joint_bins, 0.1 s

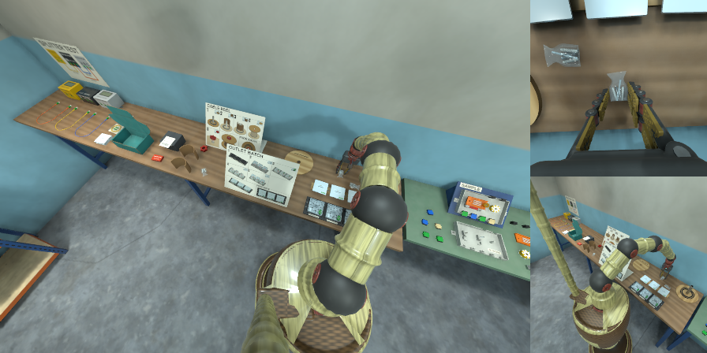R joints 25 53 40 42 0 44 -7, 687 -307 871, 0 0 -100, 32 95 0, 38. Torso joints 408. Base. Camera 49 188 1883, 50 2 -87, 3 -100 0

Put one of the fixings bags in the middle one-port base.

128 128 128 128 128 128 128 54 128 128 128 128
